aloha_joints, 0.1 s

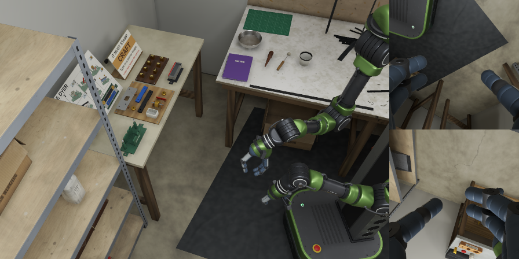R joints -25 5 117 -16 -64 -143, 566 -5 1035, 33 28 -90, -94 14 -30, 27, tips 0 -22 145, 12 21 146, -12 21 146. L joints -19 -2 113 -12 -77 -146, 472 82 916, -6 -16 -98, 97 21 -10, 64, tips 0 41 145, 12 -40 146, -12 -40 146. Torso joints 692. Base. Camera 846 709 2369, -5 -58 -81, -99 14 -4
[-0.336, -0.040, 1.964, -0.207, -1.344, -2.549, 0.51, 0.000, 0.041, 0.145, 0.012, -0.040, 0.146, -0.012, -0.040, 0.146, -0.440, 0.090, 2.040, -0.285, -1.117, -2.492, 0.21, 0.000, -0.022, 0.145, 0.012, 0.021, 0.146, -0.012, 0.021, 0.146, 0.692, 0.000, 0.000, 0.000]

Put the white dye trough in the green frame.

[-0.361, -0.088, 2.033, -0.222, -1.309, -2.723, 0.51, 0.000, 0.041, 0.145, 0.012, -0.039, 0.146, -0.012, -0.039, 0.146, -0.471, 0.013, 2.040, -0.304, -1.298, -2.634, 0.21, 0.000, -0.023, 0.145, 0.012, 0.021, 0.146, -0.012, 0.021, 0.146, 0.692, 0.000, 0.000, 0.000]
